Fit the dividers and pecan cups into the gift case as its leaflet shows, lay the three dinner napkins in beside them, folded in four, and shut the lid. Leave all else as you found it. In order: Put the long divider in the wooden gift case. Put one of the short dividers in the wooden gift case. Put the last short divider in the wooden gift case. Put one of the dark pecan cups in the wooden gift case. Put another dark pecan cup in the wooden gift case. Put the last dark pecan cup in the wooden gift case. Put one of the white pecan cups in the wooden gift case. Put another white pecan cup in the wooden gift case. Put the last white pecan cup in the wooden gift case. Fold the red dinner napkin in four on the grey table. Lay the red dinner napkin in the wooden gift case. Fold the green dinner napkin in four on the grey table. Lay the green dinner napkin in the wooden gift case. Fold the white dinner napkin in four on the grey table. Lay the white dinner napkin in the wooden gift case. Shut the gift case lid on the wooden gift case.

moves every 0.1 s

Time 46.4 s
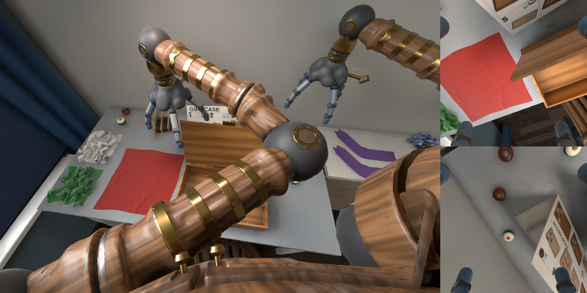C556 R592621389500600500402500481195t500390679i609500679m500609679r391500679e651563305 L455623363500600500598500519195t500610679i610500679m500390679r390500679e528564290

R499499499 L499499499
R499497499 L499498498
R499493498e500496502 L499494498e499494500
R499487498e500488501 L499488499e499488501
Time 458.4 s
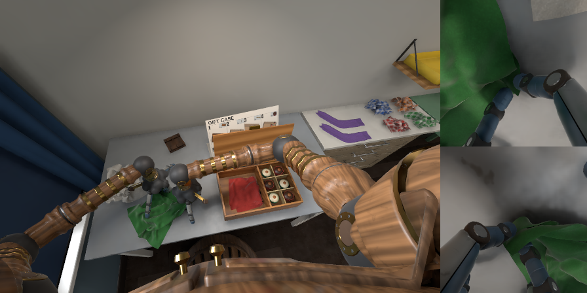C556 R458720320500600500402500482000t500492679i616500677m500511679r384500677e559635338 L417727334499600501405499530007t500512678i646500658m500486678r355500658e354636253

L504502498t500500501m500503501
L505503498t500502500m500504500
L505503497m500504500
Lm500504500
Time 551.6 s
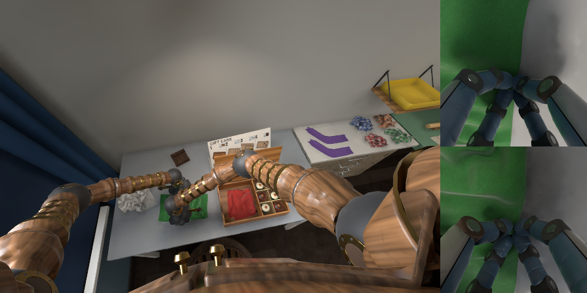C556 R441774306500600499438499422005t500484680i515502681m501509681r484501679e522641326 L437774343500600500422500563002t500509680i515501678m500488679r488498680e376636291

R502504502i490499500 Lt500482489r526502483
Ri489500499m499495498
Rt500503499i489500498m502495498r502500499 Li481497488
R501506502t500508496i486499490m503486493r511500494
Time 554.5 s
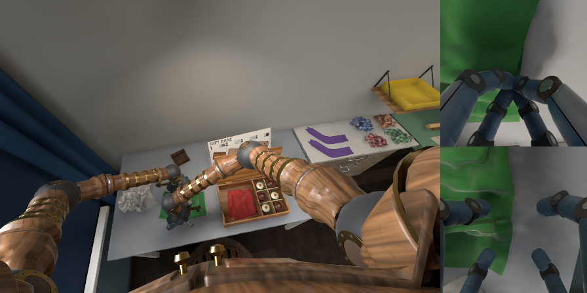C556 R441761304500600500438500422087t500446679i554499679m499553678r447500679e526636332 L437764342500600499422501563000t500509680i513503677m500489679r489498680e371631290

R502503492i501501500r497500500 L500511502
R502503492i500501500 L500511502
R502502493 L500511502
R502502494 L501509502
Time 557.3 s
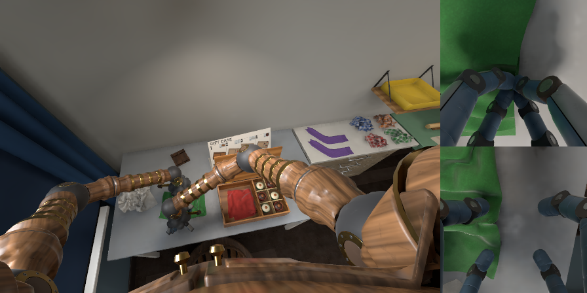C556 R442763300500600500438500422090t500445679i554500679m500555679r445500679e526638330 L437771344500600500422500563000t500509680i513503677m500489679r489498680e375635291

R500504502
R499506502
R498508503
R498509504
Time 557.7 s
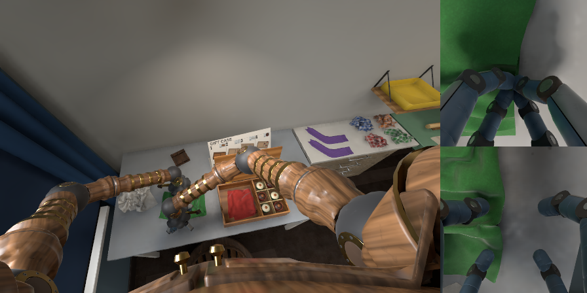C556 R441766302500600500438500422090t500445679i554500679m500555679r445500679e524639328 L437771344500600500422500563000t500509680i513503677m500489679r489498680e375635291

R499509503
R499509503
R500510502
R501510500
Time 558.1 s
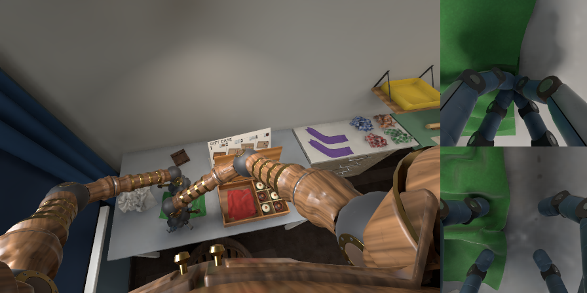C556 R440771303500600500438500422090t500445679i554500679m500555679r445500679e523641326 L437771344500600500422500563000t500509680i513503677m500489679r489498680e376635291

R501509499
R500508499e494501496
R501505500
R501502500
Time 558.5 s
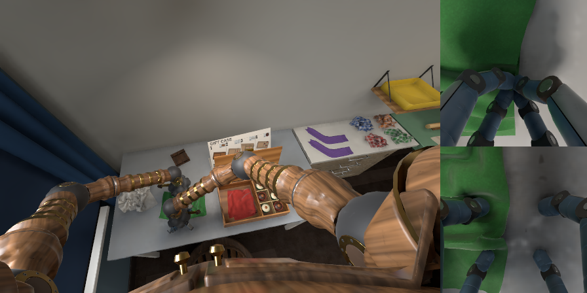C556 R440774303500600500438500422090t500445679i554500679m500555679r446500679e521642324 L437771344500600500422500563000t500509680i513503677m500489679r489498680e375635291

hold
R501502499500500500500
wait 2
R502502500t500505500i495500500m500495500r504500500
R502502501
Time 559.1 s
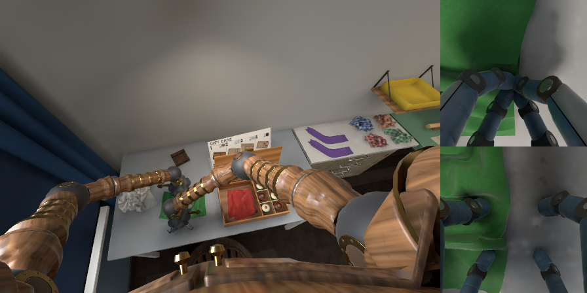C556 R440774304500600500437500422085t500448679i553500679m500553679r447500678e521642324 L437771344500600500422500563000t500509680i513503677m500489679r489498680e375635291

R501502501t500505500i495500500m500495500r504500500
R501502501t500505500i495500500m500495500r504500500
R501502501t500505500i495500500m500495500r504500500
R502502501t500505500i495500500m500495500r504499501
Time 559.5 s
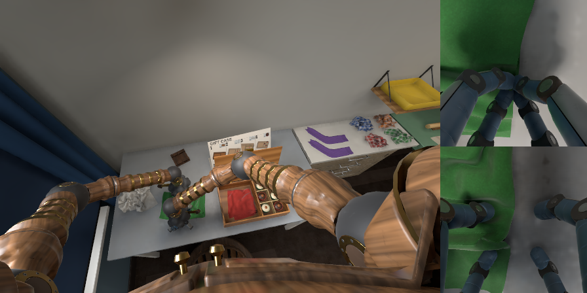C556 R439774304500600500438500422075t500453679i548500679m500548679r451501678e521642324 L437771344500600500422500563000t500509680i513503677m500489679r489498680e375635291

R502502501t500505500i495500500m500495500r504499501
R502502501t500505500i495500500m500495500r504499500
R502502501t500505500i495500500m500495500r504499500
R502502501t500504500i495500500m500495500r504499500
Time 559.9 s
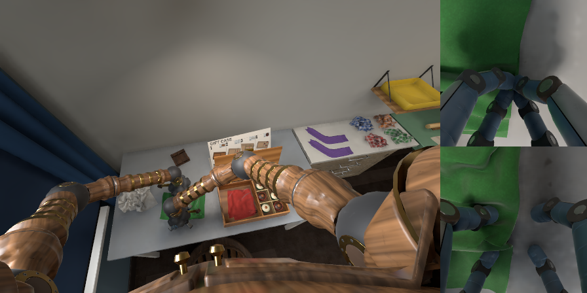C556 R439774305500600500438500422062t500460679i542500679m500542679r457500678e521642325 L437771344500600500422500563000t500509680i513503677m500489679r489498680e375635291

R501502501t500504500i495500500m500495500r504499500
R501501502t500504500i495500500m500495500r504500500
Rt500504500i495500500m500495500r504500500
R502501501t500504500i495500500m500495500
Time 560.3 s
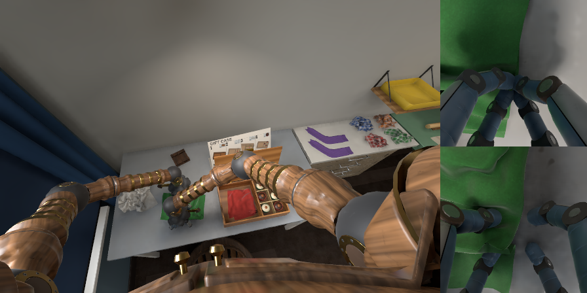C556 R439774306500600500438500422051t500466678i536500679m500536679r461500678e521642325 L437771344500600500422500563000t500509680i513503677m500489679r489498680e376635291

R502501501t500504501i495500500m500495500r503500501
R501501501t500504501i495500500m500495500r503499501
R501501501t500504500i495500500m500495500r504499500
Rt500505500i495500500m500495500r504499500
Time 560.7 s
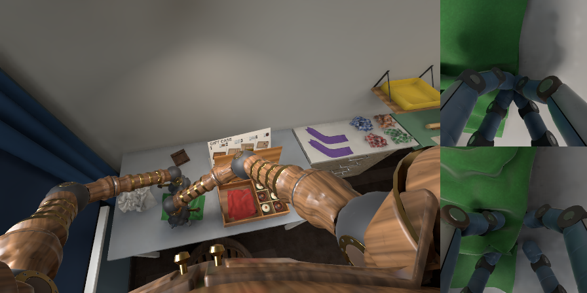C556 R439774307500600500438500422039t500471679i530500679m500530679r466501678e521641325 L437771344500600500422500563000t500509680i513503677m500489679r489498680e375635291

R502502500t500505500i495500500m500495500r504499500
R502502501t500504500i495500500m500495500r504500500
R501501501t500504500i495500500m500495500r504500500
R501501501t500504501i495499500m500495500r504500501
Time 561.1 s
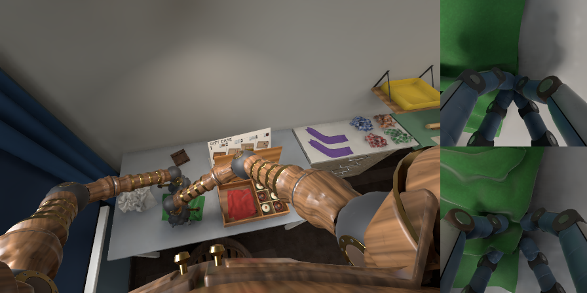C556 R439774307500600500438500422027t500477678i524501679m500524679r471501678e521641325 L437771344500600500422500563000t500509680i513503677m500489679r489498680e375635291

Rt500504501i495499500m500495500r504499501
R502501501t500504500i495500500m500495500r504499500
Rt500505500i495500500m500495500r505499500
R501501500t500505500i495500500m500494500r505499500
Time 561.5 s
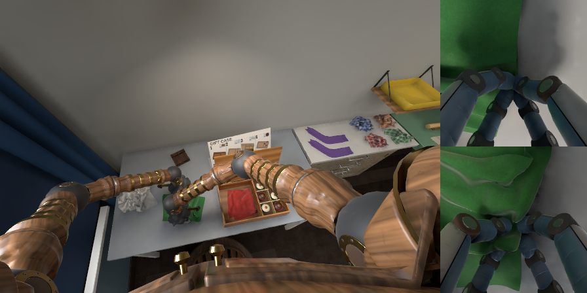C556 R439774308500600500438500422016t500484679i519500679m501519679r476500679e521641325 L437771344500600500422500563000t500509680i513503677m500489679r489498680e375635291

R501501500t500505500i494500500m499494500r504500500
R501501501t500505500i494500500m499494500r505500500
Rt500505500i494500499m499494499r505500500
R502502502t500506500i492500499m500493499r505500500
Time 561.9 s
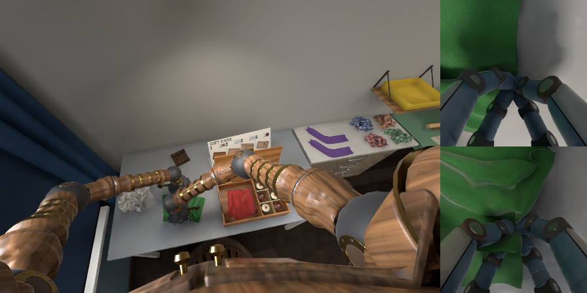C556 R439774309500600500438500422008t500487680i516501681m500515681r481500679e521641325 L437771344500600500422500563000t500509680i513503677m500489679r489498680e375635291

R502502502t500502499m500492499r506500500
R501503502i496499498m500496498r506500499
R501503502r508500499
Rr508500498
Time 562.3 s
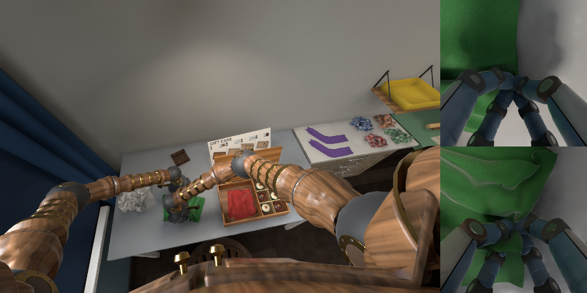C556 R439774309500600500438500422008t500487680i516500681m501515681r484501681e521641326 L437771344500600500422500563000t500509680i513503677m500489679r489498680e376635291

Rt500506497i490500495m499489495r507499496
Rt500512494i481500490m499481490r515499491
Rt500517490i473500484m499473484r522499485
Rt500518489i472500483m499472483r524499484
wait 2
R502501499
R502499499 L501497499
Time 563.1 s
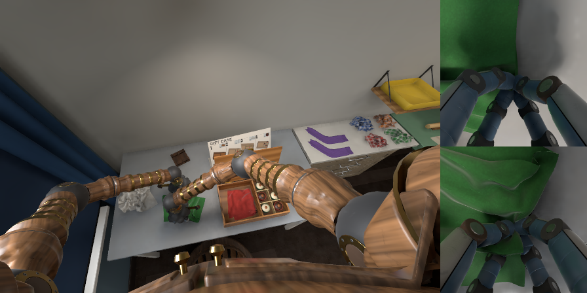C556 R439774309500600500438500422006t500488680i515500681m500513681r485502679e521641325 L437771344500600500422500563000t500509680i513503677m500489679r489498680e376635291

R502495500 L501494499
R502492500 L501492499
R502489499 L501491499
R502487499r523498486 L500490498
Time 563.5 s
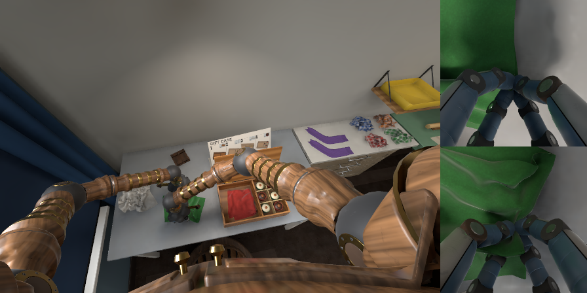C556 R439770309500600500438500422003t500489679i515500681m501512680r485502679e523640327 L437767344500600500422500563000t500509680i513503677m500489679r489498680e374634291

R501486499 L501490498
R501487499e500493507 L500490499
R501487499e499493507 L500490499
R501487499 L500490499
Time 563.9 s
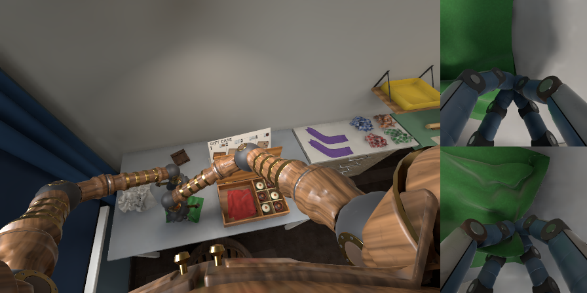C556 R439764309500600500437500422003t500489679i515500681m501512680r485502679e524637330 L436763344500600500422500563000t500509680i513503677m500489679r489498680e371632290

R501489500 L501491499
R501490499 L501492499
R501493499 L501494499
R501495499
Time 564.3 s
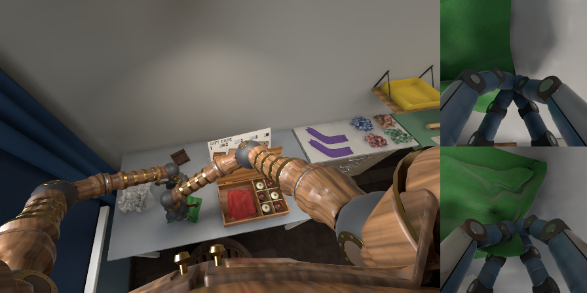C556 R439761309500600500438500422003t500489679i515500681m501512680r485502679e525636332 L437760344500600500422500563000t500509680i513503677m500489679r489498680e369630290

L501498499
hold
hold
hold
R501498499 L501498499
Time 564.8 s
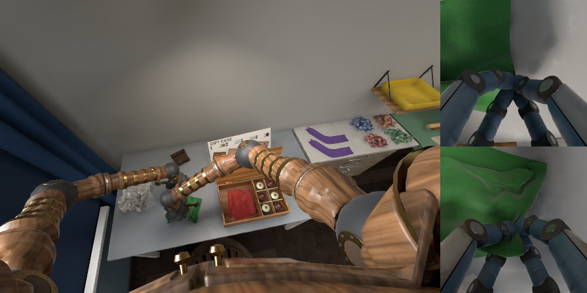C556 R439760309500600500438500422003t500489679i515500681m501512680r485502679e525635332 L436760344500600500422500563000t500509680i513503677m500489679r489498680e369630290

R502497499 L502496499
R502494499 L502494498
R503491498 L501491498
R503488497 L502488497
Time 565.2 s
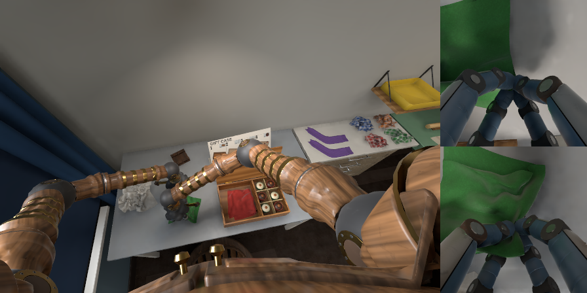C556 R440758309500600500438500422003t500489679i515500681m501512680r485502679e526635334 L437758343500600500422500563000t500509680i513503677m500489679r489498680e368629290

R503487497 L503485497
R504485497 L502483497
R505484497e503492508 L502482496
R505484495 L504482496
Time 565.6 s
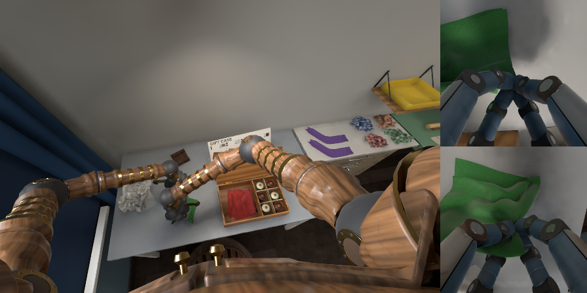C556 R441752308500600500437500422003t500489679i515500681m501512680r485502679e528632337 L437751342500600500422500563000t500509680i513503677m500489679r489498680e365626290

R505484495 L504483495
R506484495 L504483495
R507485494 L505483494500499501500
R508486493500499500500 L506484493500498501500
